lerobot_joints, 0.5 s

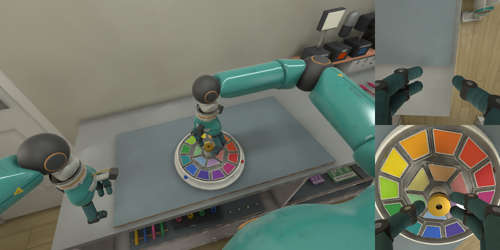R joints 114 46 -70 107 95 -94 -128, 448 -30 81, -3 0 -100, -83 -55 2, 35, tips 0 -26 145, 12 26 147, -12 25 147. L joints 123 106 -86 133 -74 85 -135, 378 314 119, 0 0 -100, -99 14 0, 41, tips 0 30 145, 12 -29 146, -12 -29 146. Torso joints 360. Base. Camera 117 127 591, 65 -19 -73, -37 -93 -9
{"right_j1.pos": 113.8, "right_j2.pos": 46.4, "right_j3.pos": -69.6, "right_j4.pos": 106.9, "right_j5.pos": 95.2, "right_j6.pos": -93.7, "right_j7.pos": -127.6, "right_grip.pos": 28, "right_thumb_x.pos": 0.0, "right_thumb_y.pos": -26.4, "right_thumb_z.pos": 145.3, "right_index_x.pos": 11.5, "right_index_y.pos": 25.7, "right_index_z.pos": 146.5, "right_middle_x.pos": -11.5, "right_middle_y.pos": 25.4, "right_middle_z.pos": 146.9, "left_j1.pos": 123.5, "left_j2.pos": 105.6, "left_j3.pos": -86.1, "left_j4.pos": 132.7, "left_j5.pos": -74.4, "left_j6.pos": 85.0, "left_j7.pos": -134.7, "left_grip.pos": 33, "left_thumb_x.pos": 0.0, "left_thumb_y.pos": 29.8, "left_thumb_z.pos": 145.3, "left_index_x.pos": 11.5, "left_index_y.pos": -28.9, "left_index_z.pos": 146.5, "left_middle_x.pos": -11.5, "left_middle_y.pos": -28.7, "left_middle_z.pos": 146.2, "t1.pos": 360.4, "forward.pos": 0.0, "left.pos": 0.0, "turn_left.pos": 0.0}

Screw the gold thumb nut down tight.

{"right_j1.pos": 113.9, "right_j2.pos": 46.3, "right_j3.pos": -69.8, "right_j4.pos": 107.2, "right_j5.pos": 94.8, "right_j6.pos": -93.7, "right_j7.pos": -141.6, "right_grip.pos": 17, "right_thumb_x.pos": 0.0, "right_thumb_y.pos": -21.7, "right_thumb_z.pos": 144.9, "right_index_x.pos": 11.5, "right_index_y.pos": 18.1, "right_index_z.pos": 146.1, "right_middle_x.pos": -11.5, "right_middle_y.pos": 16.1, "right_middle_z.pos": 146.5, "left_j1.pos": 123.4, "left_j2.pos": 105.5, "left_j3.pos": -86.2, "left_j4.pos": 132.7, "left_j5.pos": -74.5, "left_j6.pos": 84.9, "left_j7.pos": -134.7, "left_grip.pos": 33, "left_thumb_x.pos": 0.0, "left_thumb_y.pos": 29.5, "left_thumb_z.pos": 145.2, "left_index_x.pos": 11.5, "left_index_y.pos": -29.0, "left_index_z.pos": 146.4, "left_middle_x.pos": -11.5, "left_middle_y.pos": -28.8, "left_middle_z.pos": 146.1, "t1.pos": 361.0, "forward.pos": -0.2, "left.pos": -0.1, "turn_left.pos": 0.0}
